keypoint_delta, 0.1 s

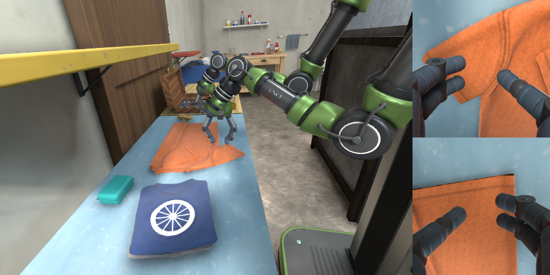R -14 314 965, 0 100 0, 100 0 -8, 30, tips 0 -24 146, 12 23 146, -12 23 147. L 28 312 639, 0 100 0, -100 0 9, 32, tips 0 25 146, 12 -24 147, -12 -24 146. Base. Camera 389, -3 43 90, 100 6 0

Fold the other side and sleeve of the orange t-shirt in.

R521509500504500499495500500t500500500i500500500m500500500 L533510508506499500497499501t500500500i500500501m500500500
